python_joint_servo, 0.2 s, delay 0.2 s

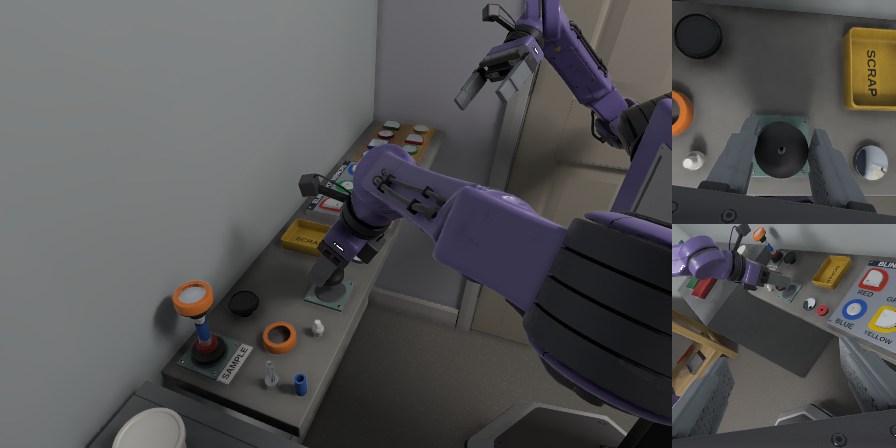R joints 148 119 71 135 -26 -92 -148, 354 -287 235, 47 73 -49, 61 -67 -43, 94. L joints 120 22 60 99 73 62 44, 573 26 57, 45 -14 -88, -29 -96 0, 45. Torso joints 585. Base. Camera 436 521 518, 19 -78 -59, -97 -23 -1
right.servo_j([2.583, 2.071, 1.234, 2.363, -0.457, -1.613, -2.587])
right.gripper.move(0.094)
left.servo_j([2.094, 0.387, 1.044, 1.729, 1.278, 1.088, 0.764])
left.gripper.move(0.045)
torso.move(0.585)
base.move(0.000, 0.000, 0.000)

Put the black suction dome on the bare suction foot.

left.servo_j([2.057, 0.379, 1.023, 1.736, 1.234, 1.051, 0.815])
left.gripper.move(0.039)
